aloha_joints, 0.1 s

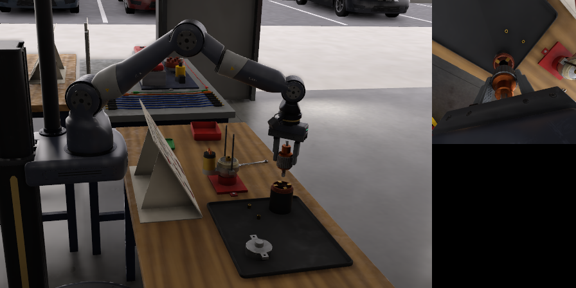R joints 20 62 45 0 73 -71, 642 -214 182, -1 1 -100, -77 64 1, 49. Torso joints 587. Base. Camera 40 -1538 783, 26 90 -36, 97 -26 4
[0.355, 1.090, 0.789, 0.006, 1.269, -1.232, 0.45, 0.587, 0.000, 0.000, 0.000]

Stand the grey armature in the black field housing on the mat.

[0.355, 1.087, 0.788, 0.005, 1.272, -1.232, 0.36, 0.587, 0.000, 0.000, 0.000]
